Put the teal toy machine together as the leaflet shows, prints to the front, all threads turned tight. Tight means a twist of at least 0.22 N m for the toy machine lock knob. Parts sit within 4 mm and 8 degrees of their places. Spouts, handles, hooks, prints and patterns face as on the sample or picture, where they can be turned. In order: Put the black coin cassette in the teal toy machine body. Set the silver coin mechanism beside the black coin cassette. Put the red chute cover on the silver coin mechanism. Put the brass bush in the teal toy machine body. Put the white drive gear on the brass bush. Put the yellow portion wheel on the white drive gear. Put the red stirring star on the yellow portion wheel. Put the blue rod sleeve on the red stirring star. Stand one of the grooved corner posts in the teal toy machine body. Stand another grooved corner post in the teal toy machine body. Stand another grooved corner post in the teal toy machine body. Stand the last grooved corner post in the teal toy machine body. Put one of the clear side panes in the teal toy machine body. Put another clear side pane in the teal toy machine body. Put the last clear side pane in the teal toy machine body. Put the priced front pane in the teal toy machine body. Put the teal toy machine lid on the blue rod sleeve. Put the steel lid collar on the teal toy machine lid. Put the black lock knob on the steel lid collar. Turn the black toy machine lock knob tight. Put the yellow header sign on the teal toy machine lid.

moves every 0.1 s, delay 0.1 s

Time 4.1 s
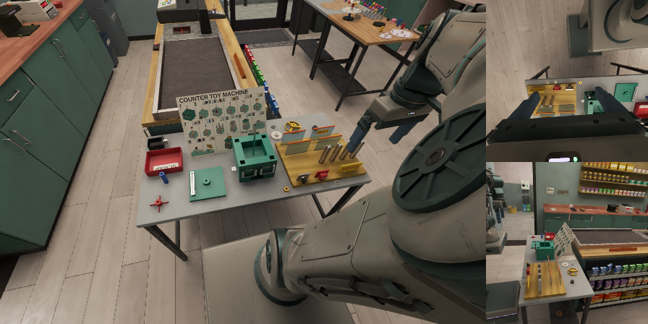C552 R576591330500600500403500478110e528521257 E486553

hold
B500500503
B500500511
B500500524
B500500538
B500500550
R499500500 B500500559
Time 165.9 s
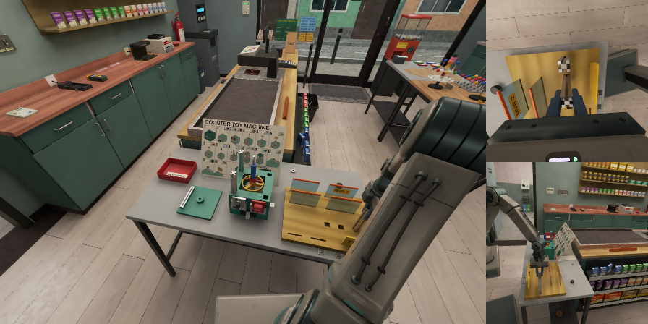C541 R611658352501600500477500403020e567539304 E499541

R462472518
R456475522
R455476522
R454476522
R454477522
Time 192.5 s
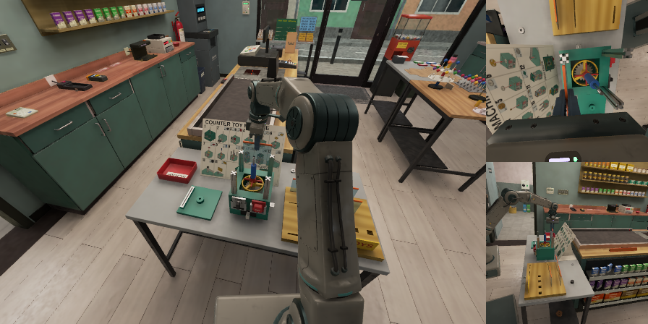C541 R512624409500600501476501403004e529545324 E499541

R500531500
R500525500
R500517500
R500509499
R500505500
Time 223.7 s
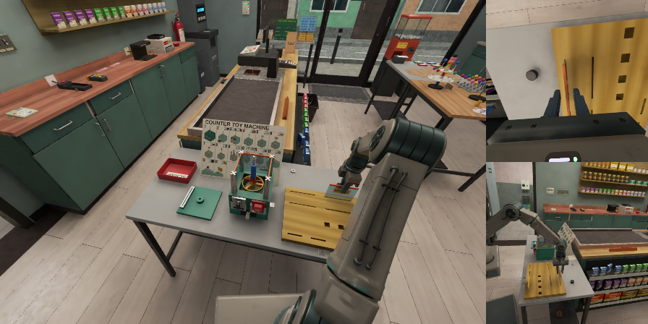C541 R608668390501600502477502403025e574559325 E499541

hold
R500500500500500500476
hold
hold
hold
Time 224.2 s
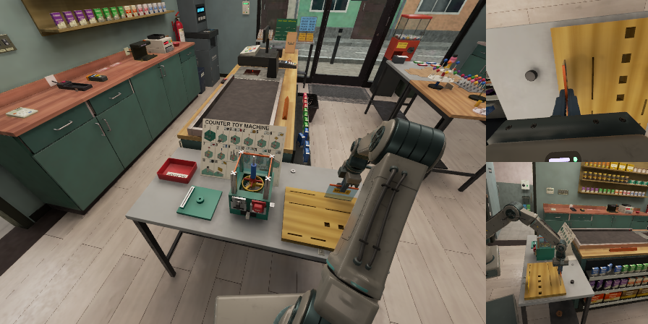C541 R608669390501600502477502403003e574560325 E499541

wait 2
R500493500
R500485500
R494475499
R486468498
R474462496
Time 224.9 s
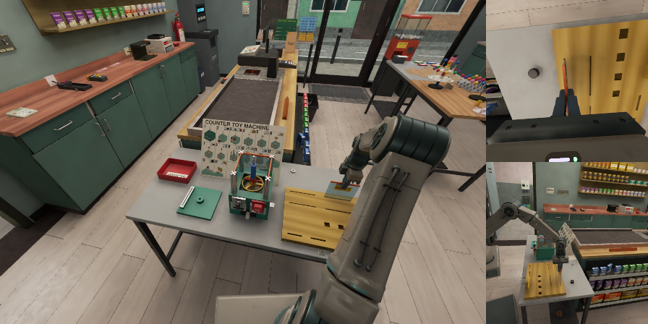C541 R607662390501600502477502403004e573557324 E499541

R464459493
R457460492
R454461492
R454462492
R454462491
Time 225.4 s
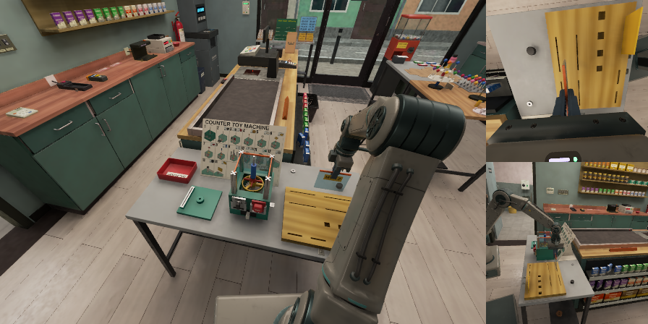C541 R587642387501600502477502403004e561543314 E499541

R454462491
R455462492499500501500
R455462492
R455463492
R454463492
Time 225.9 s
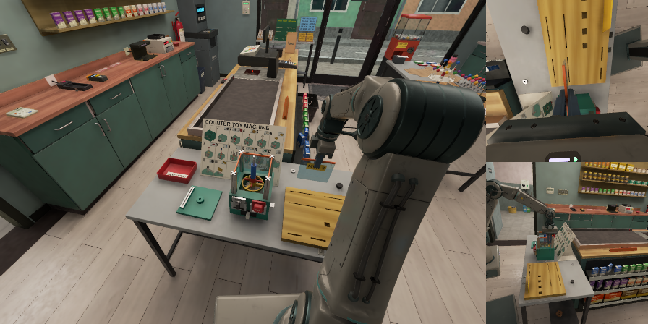C541 R564623383500600502476502403004e548533303 E499541

R453463492499500500500
R452465492
R450469493
R447476494
R444482495
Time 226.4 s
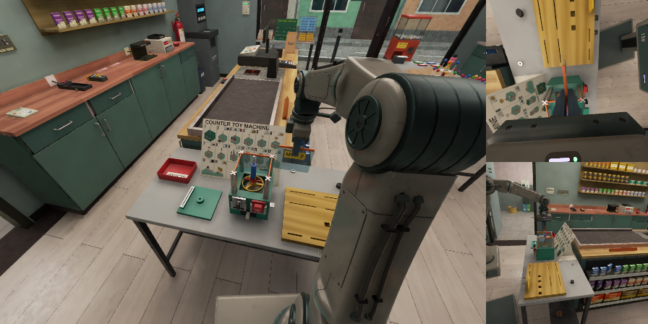C541 R540606380501600501476501403004e539528294 E499541

R442490495
R443495495
R449500495
R458503496
R470506498
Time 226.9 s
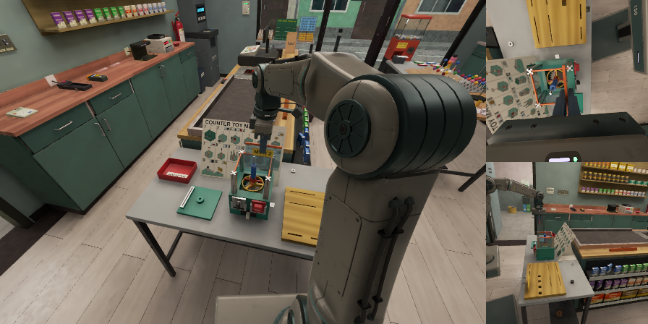C541 R512602377501600501476501403004e532528293 E499541

R480507499
R490507499
R496505499
R500503500
hold
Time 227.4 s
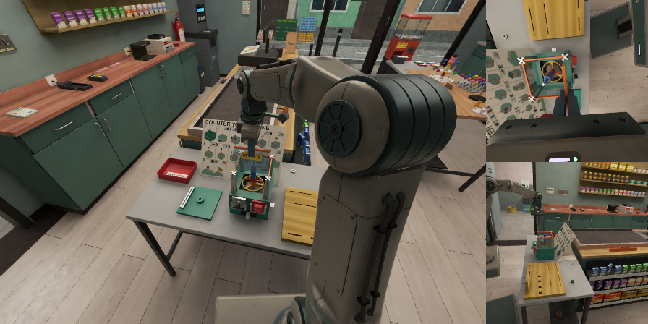C541 R504605377500600501476501403004e530528295 E499541

hold
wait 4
R500501500
R500503500
R500505499
R500506499
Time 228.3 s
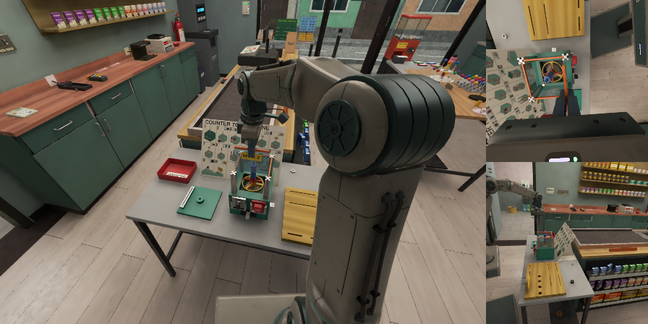C541 R505606377500600501476501403004e530528295 E499541

R500506500
R500506500
R500506500
R499506500
R500506500
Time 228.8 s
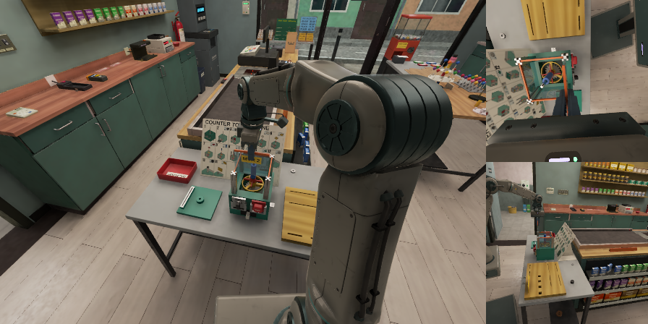C541 R505609377500600501476501403004e530529295 E499541

R500505500
hold
R500501500
hold
hold
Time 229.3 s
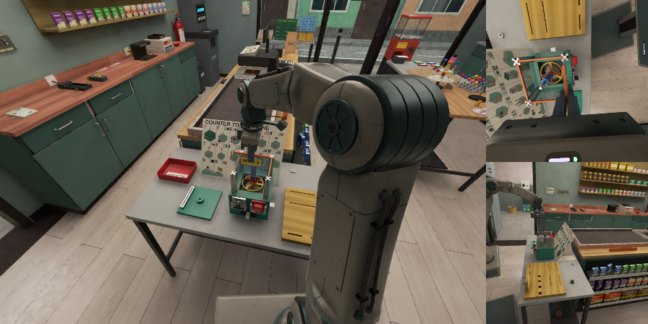C541 R504611377500600501476501403004e530529296 E499541

hold
R500506500
R500513500
R500523500
R500528499
R500532500
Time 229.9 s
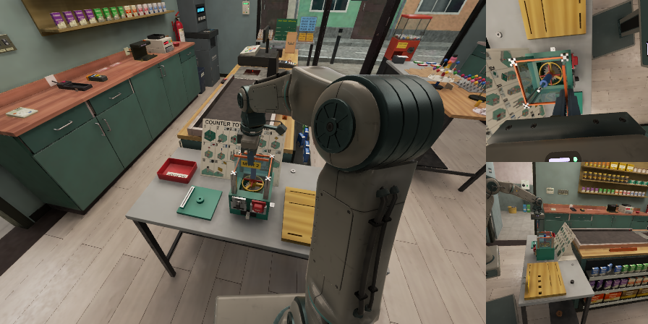C541 R504616377500600501476501403004e530529298 E499541

R500532500
R500532500
R500530500
R501525499
R501517500
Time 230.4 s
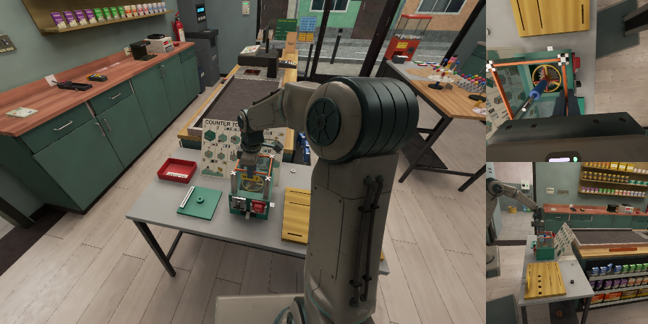C541 R504633377500600501477501403004e530532304 E499541

R501509500
R500505500
hold
hold
hold
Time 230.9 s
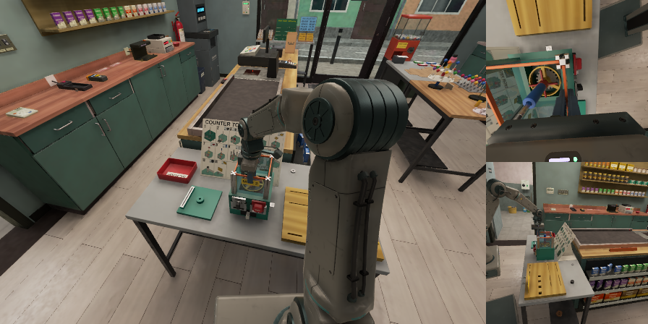C541 R504638377500600501477501403004e530533306 E499541

R500501500499500500517
hold
hold
R500499500
hold
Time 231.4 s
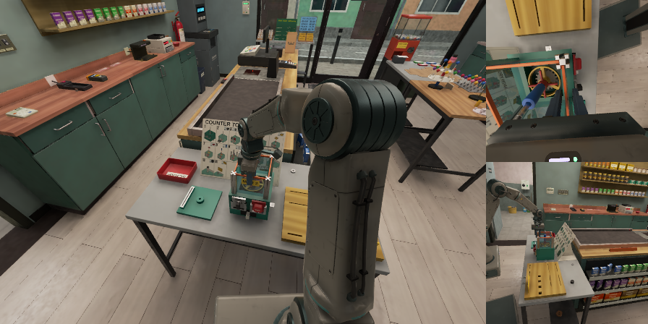C541 R504638377500600500477500403021e530534307 E499541

hold
hold
R500493500
R500485500
R496476501501500500500
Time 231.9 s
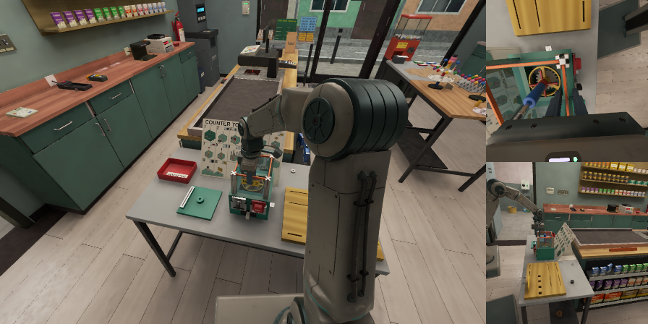C541 R504636377500600500477500403021e530533306 E499541

R490472502
R474476506
R458486509500500500536
R449502511
R449514512501500500500
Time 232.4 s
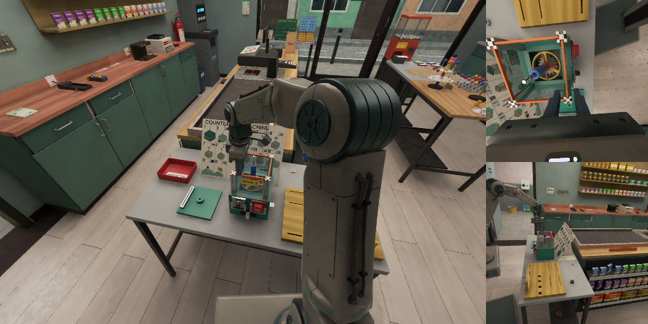C541 R492626380500600501477501403041e527533305 E499541

R454525511
R458533511
R462539510
R464541509499501501500
R465542509
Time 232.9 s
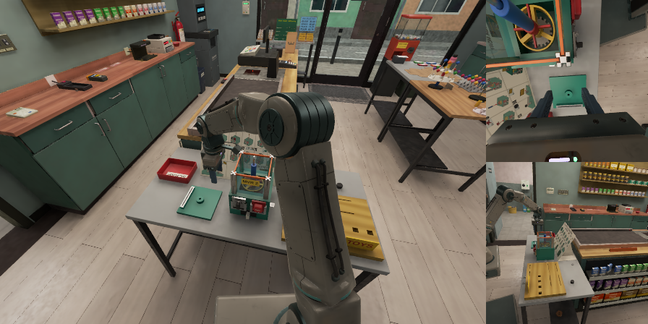C541 R470641386500600502476502403057e517542319 E499541

R466542509
R467543509
R468542509
R473540508500501500500
R478535506
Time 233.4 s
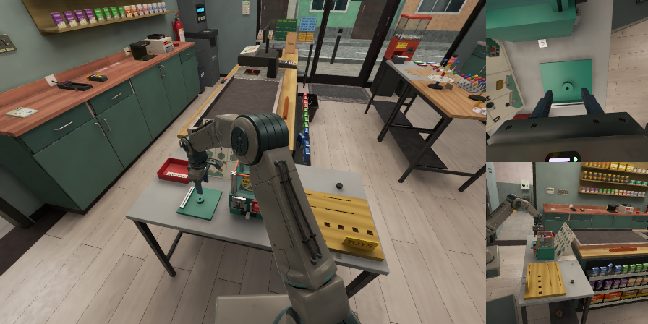C541 R453662391500600501476501403057e504558332 E499541

R486527503
R491519502
R496512501
R499507501
hold
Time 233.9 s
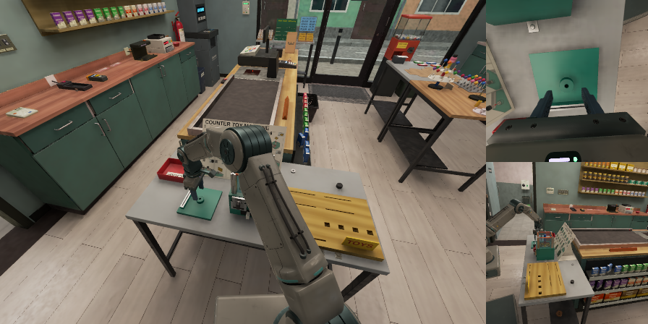C541 R448674392500600501475501403057e497568337 E499541

hold
hold
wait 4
R500507500
R500514500
R500522500
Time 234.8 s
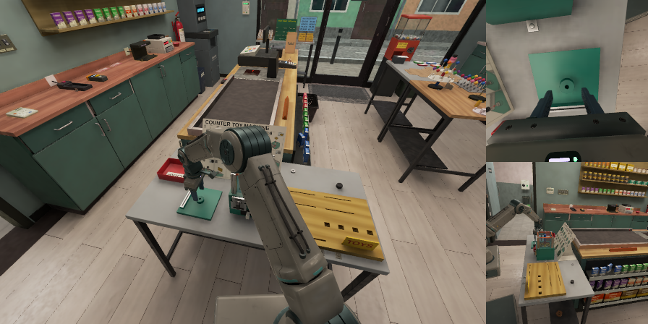C541 R448676392500600501475501403057e497569337 E499541

R500523500
R500521500
R500515500
R500509500
R501505500
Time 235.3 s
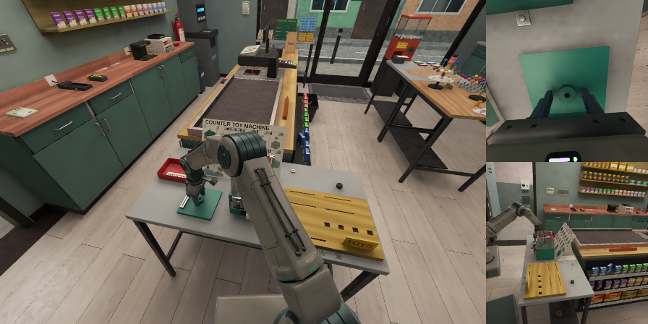C541 R448685392500600501475501403057e495574340 E499541

R500502500
hold
R500500500500500500460
R500500500500500500460
R501500500500500500460
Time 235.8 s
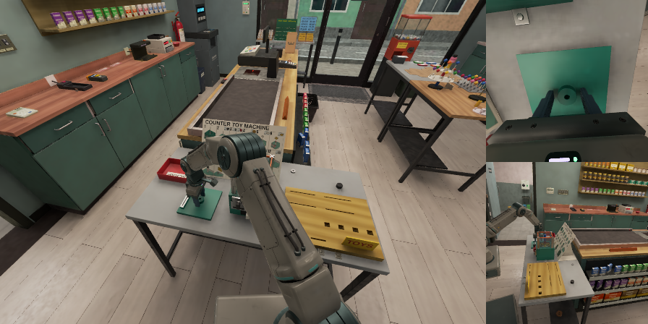C541 R448686393500600501475501403037e495575340 E499541

R500499500500500500490
R500499500500500500490
R500499500500500500490
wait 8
R501492500
R501484500500502500500
R503472502500506500500
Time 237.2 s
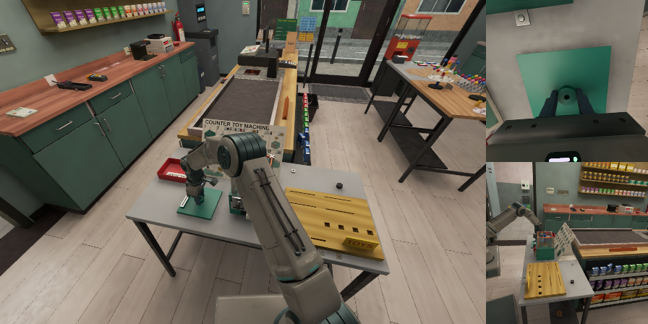C541 R448685392500600501475501403036e495575340 E499541

R504464502500510500500
R506455505500514499500
R508451505500517499500
R508450506500518499500
R508451505499519500500
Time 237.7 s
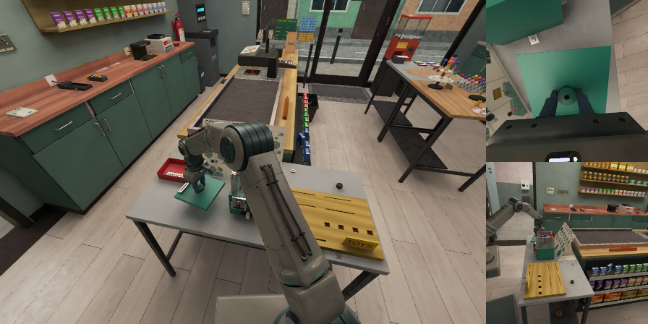C541 R451665394501600501454501411036e498565334 E499541

R508451505499519500500
R508452505500519500500
R508452505500518499500
R510453505499519499500
R512454505499519500500
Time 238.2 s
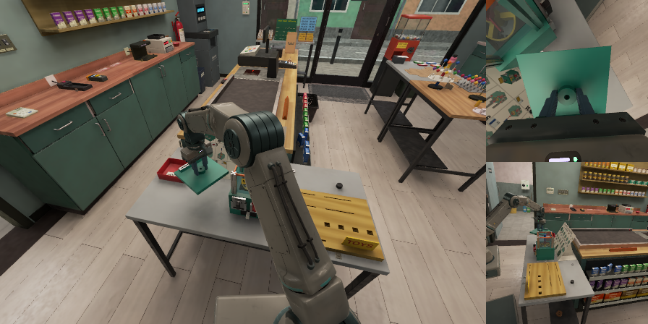C541 R455640397502600500428501431036e501556328 E499541

R516456504500519500500
R522461501500519500500
R528467499500518500500
R534473498500519500500
R539477497500519500500
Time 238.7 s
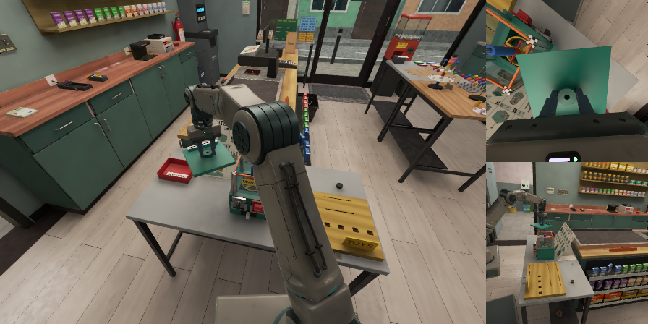C541 R465621397501600499409500459036e506549323 E499541

R541481496500519500500
R542483496501518500500
R543485496501518500500
R544487496501519500500
R544492497500519500500
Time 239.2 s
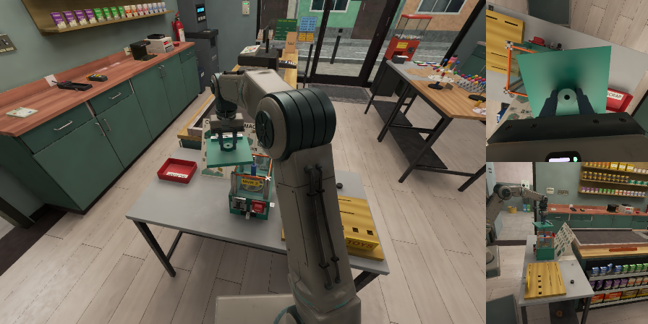C541 R486612395500600500400500491036e515540315 E499541

R544496497500519499500
R540502497501517499500
R534505496501514500500
R524509497501509500500
R514511499500506500500
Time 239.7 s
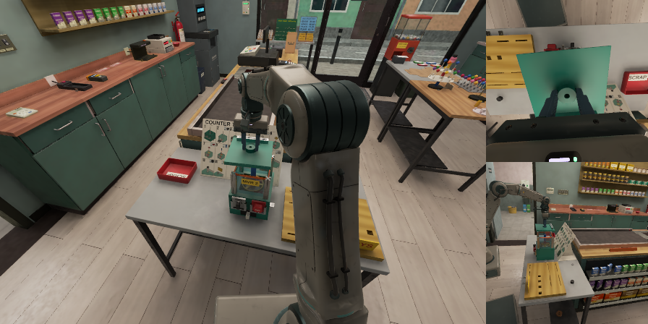C541 R506612393500600501402500520036e521535309 E499541

R506510500
R502506500
R501502500
R500500500
hold
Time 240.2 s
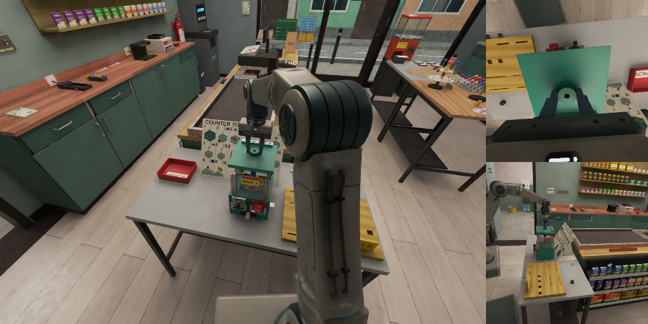C541 R509616393500600501403500523036e522535309 E499541

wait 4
R500500500
R500503500
R500505500
R500506499
R500505499
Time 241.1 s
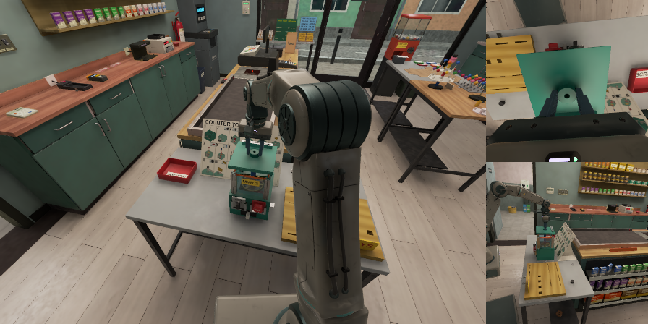C541 R508618393500600501403500523036e522535309 E499541

R500505499
R500505500
R500506500
R500506500
R500506500
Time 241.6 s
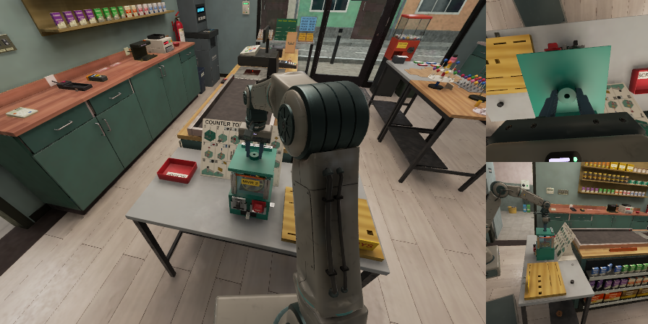C541 R508621393500600501403500523036e522536310 E499541

R500505500
R500505500
R500505500
R501505500
R501505499
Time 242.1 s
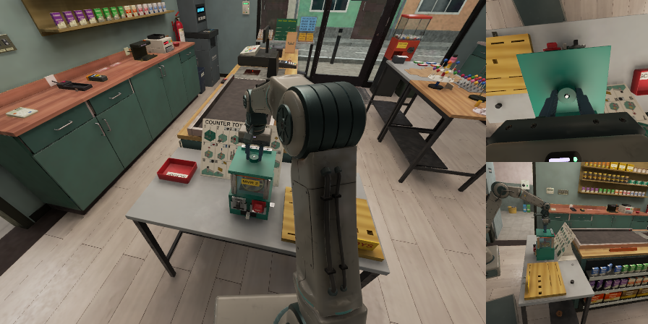C541 R508624393500600501403500523036e522536311 E499541

R500505499
R500505500
R500505500
R500506500
R500506500
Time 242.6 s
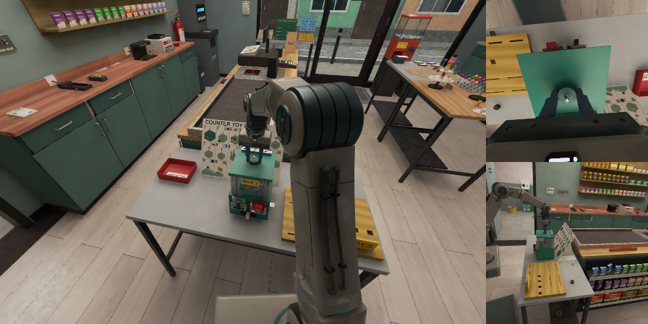C541 R508627393500600501403500523036e522537311 E499541

R500506500
R500499500500500500500
hold
hold
hold
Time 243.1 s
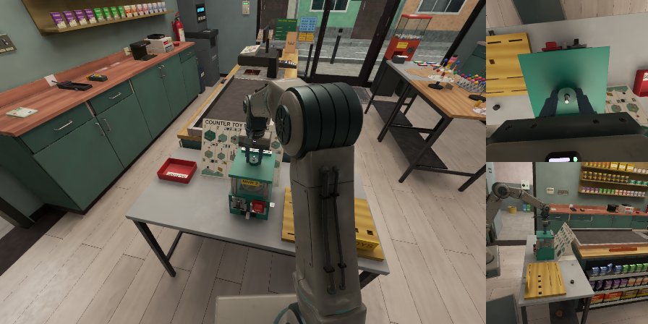C541 R508628393500600501403500523036e522537312 E499541

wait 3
R500501500
R500504500
R500505500
R500499500
hold
hold
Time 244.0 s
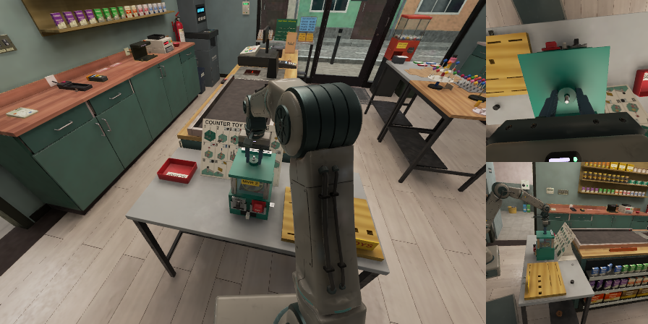C541 R508628393500600501403500523036e522537312 E499541

hold
hold
hold
R500500498
hold
R502500499
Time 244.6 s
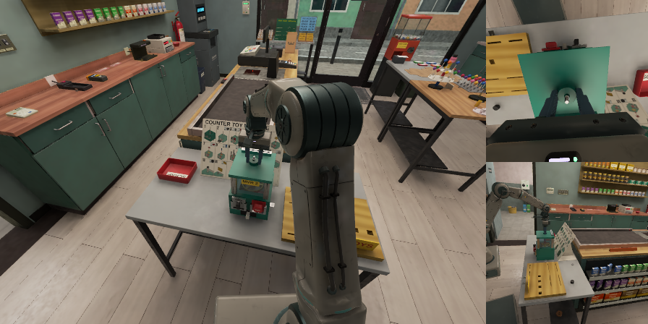C541 R508628393500600501403500523036e522537312 E499541

R503500502
R501501502
R498501502
R498501500
R500501499
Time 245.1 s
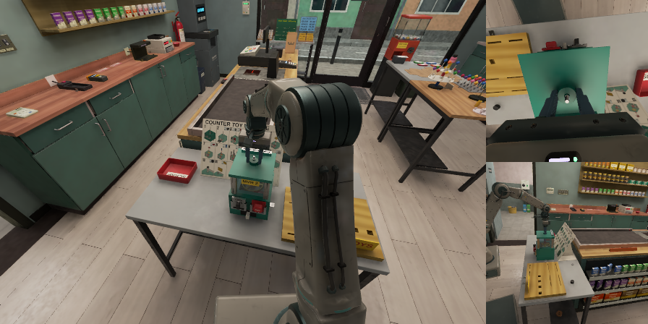C541 R508628393500600501403500523036e521537312 E499541

hold
hold
hold
R500502499
R500502498
R501502500
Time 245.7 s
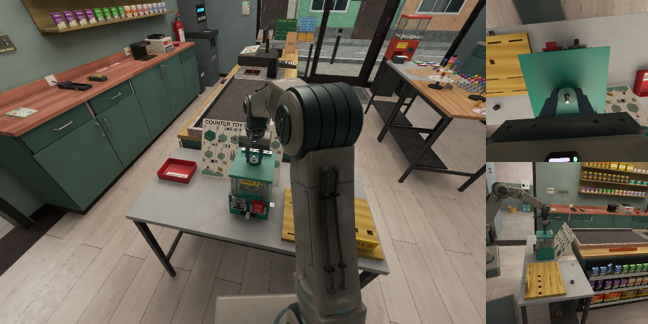C541 R508628393500600501403500523036e522537312 E499541

R502502502
R500502502
R498503502
R498503500
R500503499
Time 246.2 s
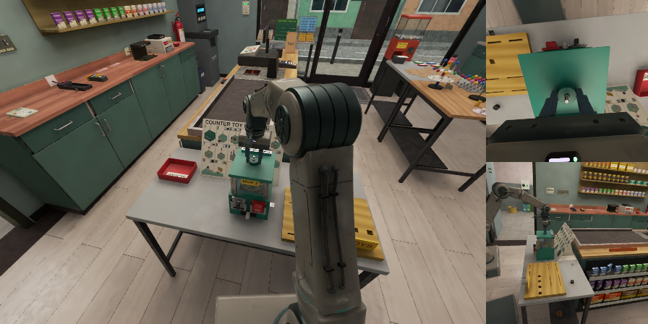C541 R508628393500600501403500523036e521537312 E499541

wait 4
R500504500
R500503500
hold
R501503501
R501503499
R500503499
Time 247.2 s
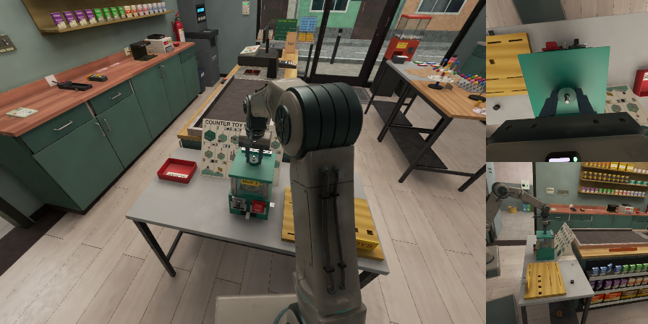C541 R508628393500600501403500523036e522537312 E499541

R499502499
R498503500
hold
R499502501
R500503502
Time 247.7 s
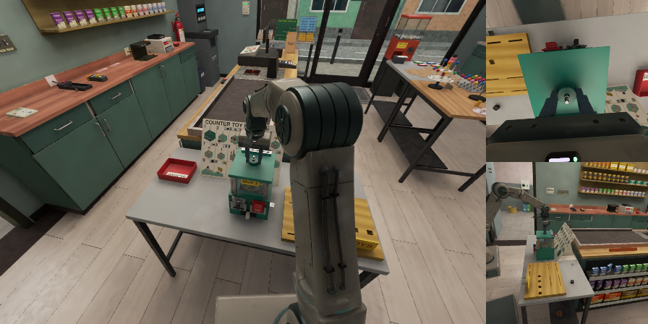C541 R508628393500600501403500523036e521537312 E499541

hold
hold
R501502501
R502503500
hold
R502502500
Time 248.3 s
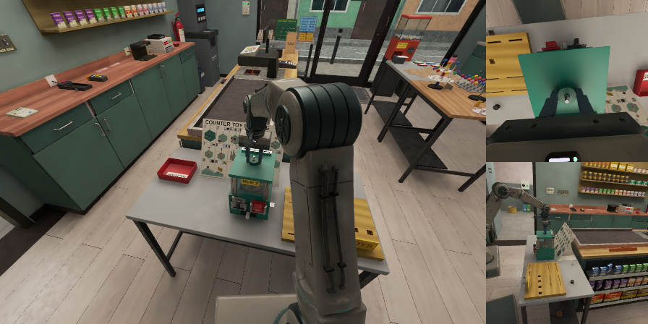C541 R508628393500600501403500523036e522537312 E499541

R502503499
hold
R501503498
hold
R502502498
R501502498
R500503497
hold
